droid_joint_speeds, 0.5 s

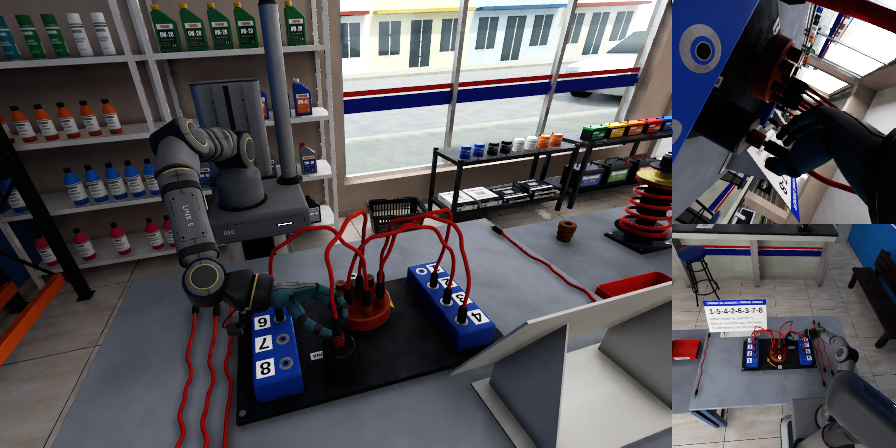R joints 22 65 30 69 -126 -61 -16, 620 154 128, 69 60 -41, -65 76 2, 28, tips 13 19 104, 18 59 105, 3 60 105. Torso joints 570. Base. Camera 1003 85 531, -86 18 -48, 24 97 -5

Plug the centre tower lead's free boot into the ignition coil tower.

[0.00, 0.00, 0.00, 0.00, 0.00, 0.00, 0.00, 0.79, 0.000, 0.010, 0.000, 0.000, -0.013, 0.000, 0.001, -0.013, 0.000, 0.000, 0.000, 0.000, 0.000]
